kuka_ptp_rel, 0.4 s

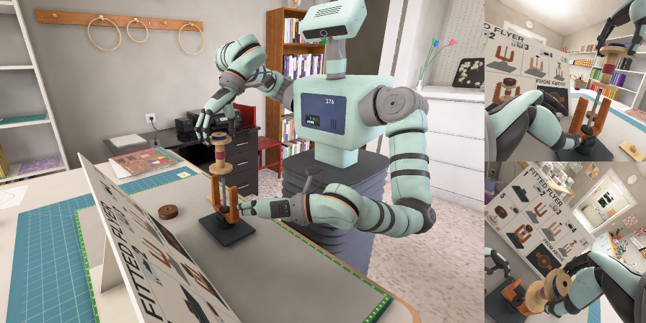R joints 119 27 -85 73 -128 94 -134, 566 59 265, -1 -2 -100, 100 -1 -1, 52, tips 13 5 105, 18 70 106, 4 70 105. L joints 29 28 -1 98 98 -67 40, 548 144 115, -3 -90 -43, -98 11 -17, 23, tips 12 -15 104, 13 -64 105, 5 -36 62. Torso joints 248. Base. Camera 851 541 426, -55 -75 -37, -80 60 -3

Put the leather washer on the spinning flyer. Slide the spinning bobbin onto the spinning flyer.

R: PTP_REL {A1 0.15, A2 -0.96, A3 -0.05, A4 -1.10, A5 0.11, A6 -0.04, A7 -0.12}
R: GRIP(36.8)
L: PTP_REL {A1 0.12, A2 -1.60, A3 -0.24, A4 -2.22, A5 -1.66, A6 3.75, A7 9.97}
L: GRIP(22.8)
